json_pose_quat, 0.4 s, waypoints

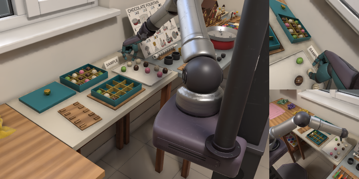R 565 -414 820, 6 -2 -100, 96 28 5, 13, tips 15 27 125, 15 67 126, 6 43 74, -10 40 66, -21 39 60. Camera -114 718 1430, 42 -74 -52, -86 -50 2
{"arm": {"position": [0.565, -0.414, 0.820], "rotation": [0.030, 0.598, 0.801, 0.008], "gripper": 0.013, "thumb": [0.015, 0.027, 0.125], "index": [0.015, 0.067, 0.126], "middle": [0.006, 0.043, 0.074], "ring": [-0.010, 0.040, 0.066], "little": [-0.021, 0.039, 0.060]}}

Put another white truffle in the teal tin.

{"arm": {"position": [0.569, -0.426, 0.820], "rotation": [0.036, 0.603, 0.797, 0.005], "middle": [0.006, 0.044, 0.074], "little": [-0.022, 0.039, 0.059]}}
